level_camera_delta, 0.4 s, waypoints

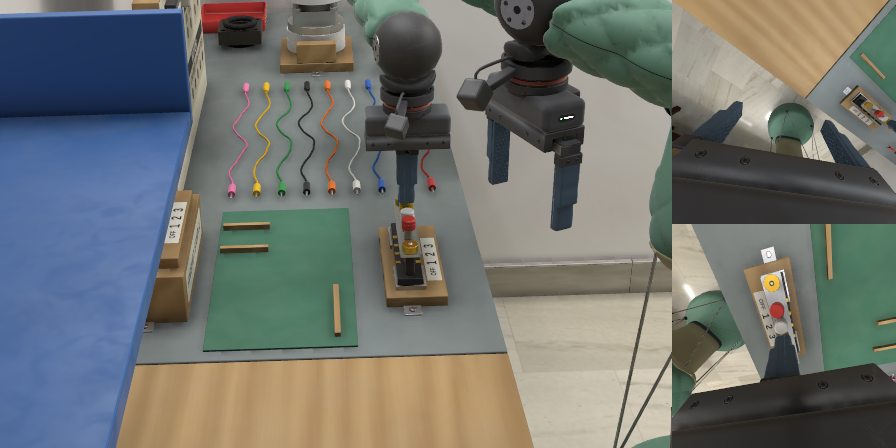R 80 676 1366, 0 100 0, -100 0 -2, 0. L 189 525 1051, 0 100 0, -41 0 91, 110. Camera 790, -1 47 88, 100 2 0

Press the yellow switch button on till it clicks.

R501512507500500500500 L500500500
